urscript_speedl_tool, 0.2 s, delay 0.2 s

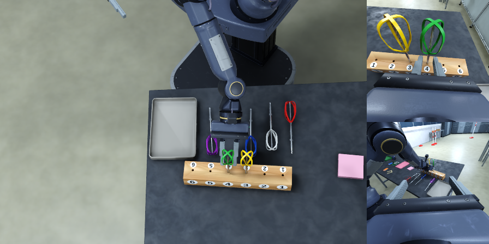R -253 1444 1170, 56 24 -79, -81 0 -58, 110. L -4 1687 749, -8 59 -81, -100 0 10, 26. Camera 1786, -7 88 46, 100 8 0

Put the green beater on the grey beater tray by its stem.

speedl(in_tool([0.000, 0.000, 0.000, 0.00, 0.00, 0.00]), a=5) # right
rq_move(0) # right
speedl(in_tool([0.002, -0.002, 0.003, 0.00, 0.00, 0.00]), a=5) # left
rq_move(194) # left
